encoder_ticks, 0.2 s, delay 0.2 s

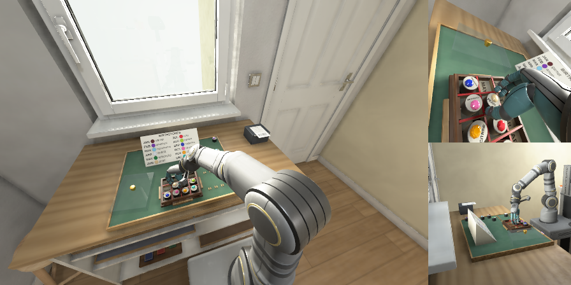R joints 12 0 27 121 46 36 -59, 414 190 56, -9 13 -99, 71 71 3, 32, tips 12 17 105, 18 61 105, 4 62 105. Torso joints 385. Base. Camera 22 135 569, 75 -22 -63, -28 -96 0
2187,2045,2357,3430,2567,2461,1371,32,12,17,105,18,61,105,4,62,105,385,0,0,2048

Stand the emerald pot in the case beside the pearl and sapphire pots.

2202,2031,2340,3394,2534,2512,1391,36,12,15,105,18,64,105,4,64,105,385,0,0,2048
